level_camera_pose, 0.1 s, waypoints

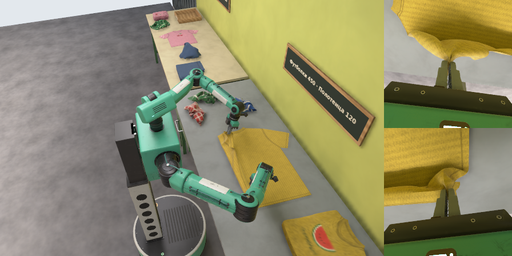R 274 1413 943, -25 97 -5, 23 1 -97, 3. L 175 1329 1390, -25 97 -6, 23 0 -97, 4. Base. Camera 2297, -4 68 74, 100 6 0
R568853486475597495523501403003 L544832598475597494523500403004 B500500500

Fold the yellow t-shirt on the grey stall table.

R572854487468595493523500403002 L552834600472596494523501403002 B499500500
